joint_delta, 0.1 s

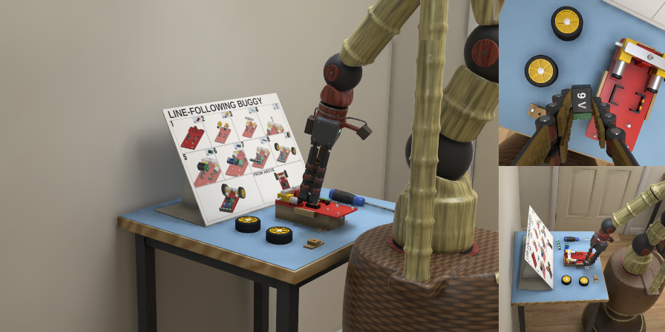R joints 1 -26 22 143 2 26 -26, 328 2 108, 25 1 -97, 38 -92 8, 25. Torso joints 127. Camera -536 1262 534, 62 -75 -24, -77 -64 1

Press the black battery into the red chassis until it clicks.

R541530499468491530265475
